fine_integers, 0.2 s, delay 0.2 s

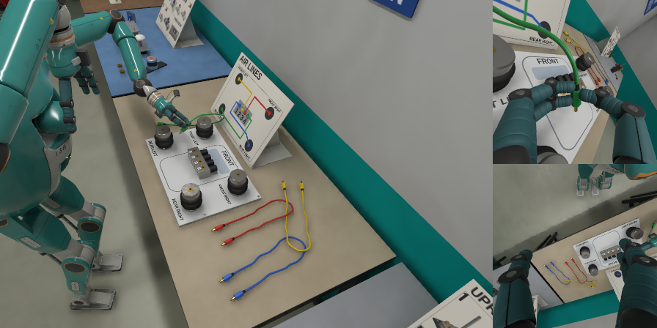R 324 -183 1230, 0 0 -100, 0 100 0, 126, tips 0 -75 146, 12 74 147, -12 74 147. L 514 151 908, 71 -61 -34, -27 -69 67, 6, tips 0 14 130, 12 -8 131, -12 -10 131. Base. Camera 628 -818 1668, 9 71 -70, 100 -7 6
32423,-18316,123037,5,-31400,30,12610,0,-7489,14558,1152,7363,14674,-1151,7364,14674,51431,15109,90799,20798,889,10663,579,0,1397,13001,1151,-774,13055,-1151,-1010,13113,0,0,0

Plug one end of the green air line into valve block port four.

32402,-18319,123092,10,-31410,17,12610,0,-7487,14560,1151,7360,14675,-1152,7360,14675,53771,8897,90771,20821,-363,15763,0,0,-281,11803,1152,516,12158,-1151,484,12219,0,1,0
